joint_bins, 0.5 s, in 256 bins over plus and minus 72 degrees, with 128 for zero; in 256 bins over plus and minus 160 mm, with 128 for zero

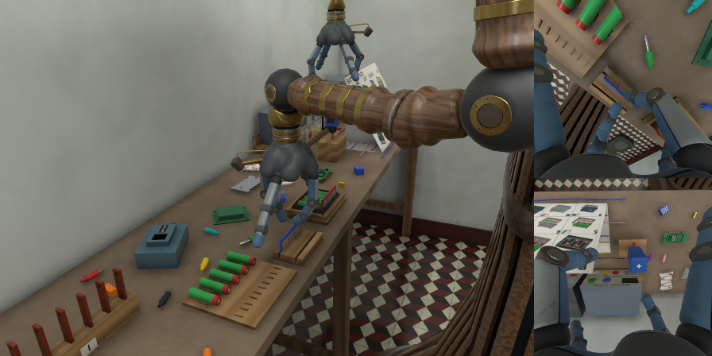R joints 91 63 -103 105 60 -85 -26, 517 -543 281, 0 0 -100, 71 71 0, 121, tips 0 -70 179, 146 0 158, 0 70 179, -146 0 158. L joints -19 -15 -4 107 -1 -92 -157, 394 95 80, 0 0 -100, 100 0 0, 13, tips 0 17 179, 146 0 158, 0 -16 179, -144 0 160. Torso joints 634. Base. Camera 35 820 513, 46 -80 -39, -88 -47 -5

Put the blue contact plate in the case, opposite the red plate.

128 128 128 128 128 128 128 158 128 128 128 128 128 128 128 128 128 128 128 128 128 128 128 126 128 130 129 18 128 128 128 128 128 128 128 128 128 127 128 127 128 128 128 128
